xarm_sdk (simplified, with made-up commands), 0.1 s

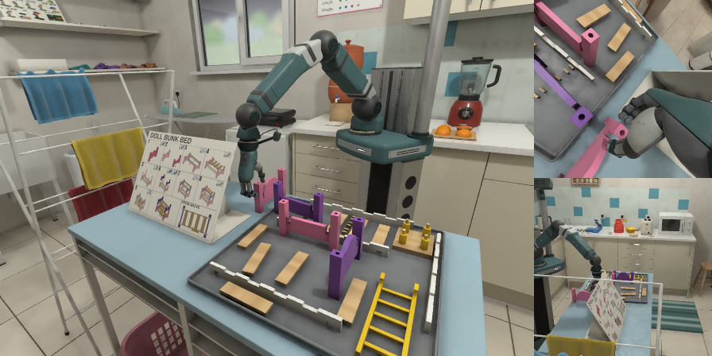R 590 133 97, -43 -32 -84, 70 46 -54, 42, tips 15 18 124, 21 76 125, 4 75 125. Base. Camera 850 930 462, -32 -87 -37, -93 36 -4
arm.set_servo_cartesian([589.8, 133.0, 96.9, -147.4, 1.7, 124.4])
arm.set_gripper_position(375)
arm.move_thumb(15.3, 18.0, 124.1)
arm.move_index(20.6, 75.5, 125.0)
arm.move_middle(3.8, 75.1, 124.9)
base.move(0.0, 0.0, 0.0)

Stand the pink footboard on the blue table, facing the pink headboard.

arm.set_servo_cartesian([589.8, 133.1, 102.9, -147.4, 1.6, 124.4])
arm.set_gripper_position(368)
arm.move_thumb(15.3, 18.7, 124.1)
arm.move_index(20.6, 75.4, 125.0)
arm.move_middle(3.8, 74.9, 124.9)
